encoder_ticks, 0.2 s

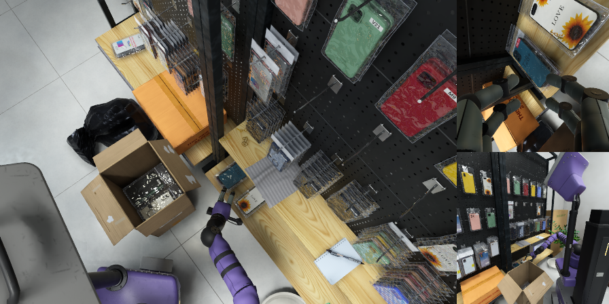R joints -6 84 66 122 33 -46 79, 299 507 364, 14 70 -70, -14 -69 -71, 34, tips 18 -25 147, 18 25 147, -18 25 147, -18 -25 146. Torso joints 104. Camera 330 261 1801, -3 29 -95, 99 12 0
1978,3006,2801,3437,2420,1527,2949,34,18,-25,147,18,25,147,-18,25,147,-18,-25,146,104

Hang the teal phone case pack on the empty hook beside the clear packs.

1979,3002,2805,3439,2426,1526,2947,34,18,-25,146,18,26,146,-18,25,147,-18,-25,146,81
